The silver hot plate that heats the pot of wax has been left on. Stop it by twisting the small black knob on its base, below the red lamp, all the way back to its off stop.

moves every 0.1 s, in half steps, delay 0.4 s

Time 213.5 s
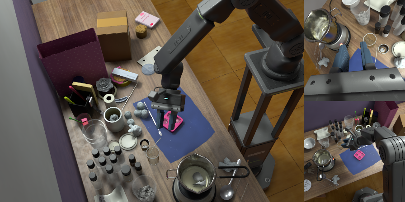C557 R497741377489558419404516524027

R525558479482470502500
R524554481482472502500
R522550483484476502500
R518542486486480502500
R514532490490484502500
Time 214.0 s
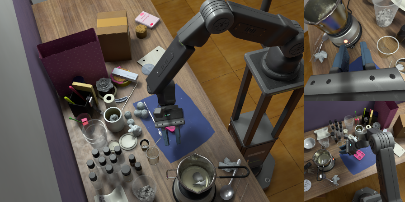C557 R503757371515544411402516492027

R510518494494490502500
R504508498
hold
hold
R502506490500498500500
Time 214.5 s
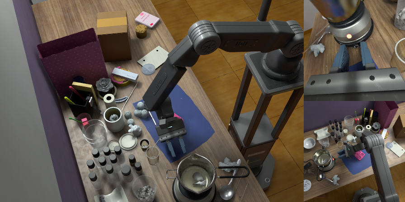C557 R508768367532532411405512471027

R505514478500496500500
R509518468500494500500
R509518466500492500500
R509514470500492500500
R509508478
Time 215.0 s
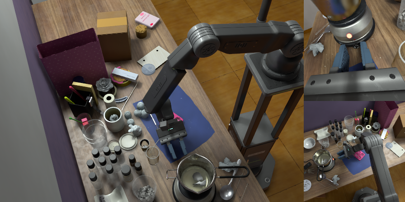C557 R509769366533532411406512469027

R506504486498496500500
R504500492
R502500496
hold
hold
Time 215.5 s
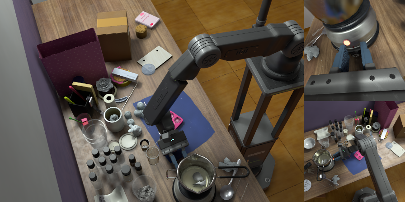C557 R512773358538532413408512464027

hold
R500500500500500500486
hold
hold
hold
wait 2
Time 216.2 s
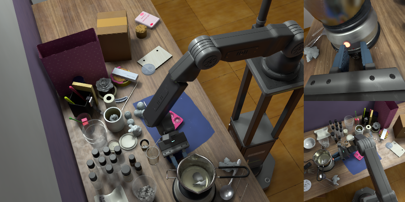C557 R512773357539531413408512463027

R500500500498500506500
R502500500492500520500
R504500500487500532500
R504500500487500536500
R504500500487500536500
